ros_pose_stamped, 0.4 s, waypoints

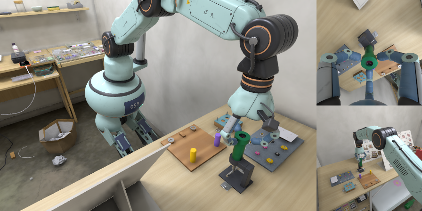R 612 -163 144, 1 -1 -100, -99 -13 -1, 41, tips 0 -29 132, 25 14 133, -24 14 132. Base. Camera 683 -564 478, -55 64 -53, 77 64 -4
pose: {position: {x: 0.6124, y: -0.1634, z: 0.1442}, orientation: {x: -0.753, y: 0.659, z: -0.004, w: 0.000}}
gripper: {position: 0.0408}
thumb: {thumb_x: 0.0000, thumb_y: -0.0289, thumb_z: 0.1319}
index: {index_x: 0.0246, index_y: 0.0136, index_z: 0.1327}
middle: {middle_x: -0.0241, middle_y: 0.0144, middle_z: 0.1322}
base: {forward: 0.0000, left: 0.0000, turn_left: 0.000}

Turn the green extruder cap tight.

pose: {position: {x: 0.6123, y: -0.1635, z: 0.1440}, orientation: {x: -0.968, y: 0.249, z: -0.004, w: -0.003}}
gripper: {position: 0.0410}
thumb: {thumb_x: 0.0000, thumb_y: -0.0289, thumb_z: 0.1329}
index: {index_x: 0.0243, index_y: 0.0135, index_z: 0.1326}
middle: {middle_x: -0.0242, middle_y: 0.0140, middle_z: 0.1321}
base: {forward: 0.0001, left: 0.0000, turn_left: 0.000}
